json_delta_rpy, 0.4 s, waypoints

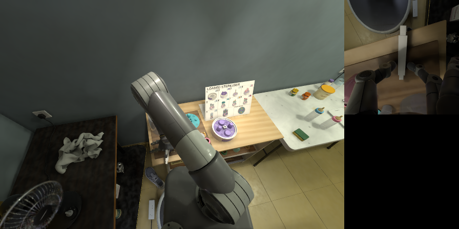R 386 192 33, 0 -1 -100, 11 99 -1, 28, tips 0 -27 175, 30 122 159, 0 25 178, -30 124 158. Camera 12 158 1035, 57 1 -82, 1 -100 0

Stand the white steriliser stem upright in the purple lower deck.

{"arm": {"position": {"x": -62.0, "y": 6.6, "z": -6.1}, "rotation": {"roll": 2.6, "pitch": 14.7, "yaw": 0.5}, "thumb": {"thumb_x": 0.0, "thumb_y": 0.4, "thumb_z": -0.1}, "index": {"index_x": 0.0, "index_y": 2.3, "index_z": -2.9}, "middle": {"middle_x": 0.0, "middle_y": -0.6, "middle_z": 0.2}, "ring": {"ring_x": 0.0, "ring_y": 0.2, "ring_z": -1.2}}}
